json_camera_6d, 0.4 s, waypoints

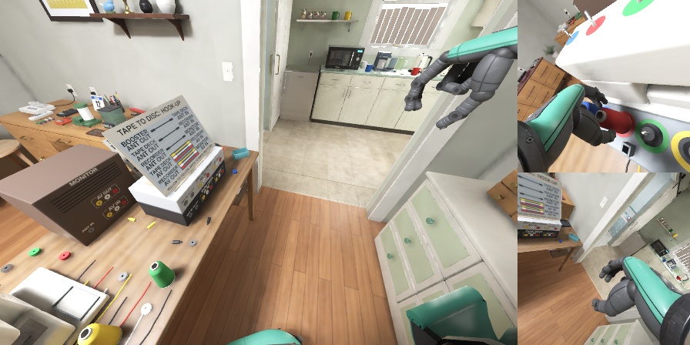R 304 -108 306, -4 66 75, -27 -73 63, 44, tips 16 17 125, 24 76 125, 6 76 125, -10 40 66, -21 39 59. L -713 442 288, -1 76 65, 49 57 -66, 54, tips 14 -12 124, 24 -81 126, 7 -81 125, -10 -41 65, -22 -39 58. Base. Head -15 38. Camera 657, 1 -76 -65
{"right": {"position": [0.304, -0.108, 0.306], "rotation": [-0.963, 0.170, -0.209, -0.266, -0.728, 0.632], "gripper": 0.044, "thumb": [0.016, 0.017, 0.125], "index": [0.024, 0.076, 0.125], "middle": [0.006, 0.076, 0.125], "ring": [-0.010, 0.040, 0.066], "little": [-0.021, 0.039, 0.059]}, "left": {"position": [-0.713, 0.442, 0.288], "rotation": [0.872, -0.310, 0.380, 0.490, 0.573, -0.657], "gripper": 0.054, "thumb": [0.014, -0.012, 0.124], "index": [0.024, -0.081, 0.126], "middle": [0.007, -0.081, 0.125], "ring": [-0.010, -0.041, 0.065], "little": [-0.022, -0.039, 0.058]}, "base": [0.000, 0.000, 0.000], "head": [-0.270, 0.663]}

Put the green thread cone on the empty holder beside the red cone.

{"right": {"position": [0.304, -0.108, 0.306], "rotation": [-0.963, 0.170, -0.209, -0.266, -0.728, 0.632], "gripper": 0.044, "thumb": [0.016, 0.017, 0.125], "index": [0.024, 0.076, 0.125], "middle": [0.006, 0.076, 0.125], "ring": [-0.010, 0.041, 0.065], "little": [-0.021, 0.039, 0.059]}, "left": {"position": [-0.711, 0.404, 0.256], "rotation": [0.872, -0.310, 0.380, 0.490, 0.573, -0.657], "gripper": 0.054, "thumb": [0.014, -0.012, 0.124], "index": [0.024, -0.081, 0.126], "middle": [0.007, -0.081, 0.126], "ring": [-0.010, -0.040, 0.066], "little": [-0.021, -0.039, 0.059]}, "base": [0.000, 0.000, 0.000], "head": [-0.270, 0.663]}
